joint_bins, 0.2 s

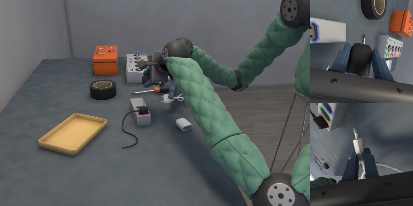R joints -6 39 9 136 -113 85 68, 551 -317 63, 39 54 -75, -46 -58 -67, 12. L joints 54 6 -67 107 -135 66 80, 643 -347 135, 26 -72 -65, -20 -69 69, 41. Torso joints 639. Camera 908 591 528, -27 -85 -45, -95 30 0

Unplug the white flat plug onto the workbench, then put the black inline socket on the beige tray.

128 125 122 122 121 126 123 0 128 128 128 128 128 128 128 73 128
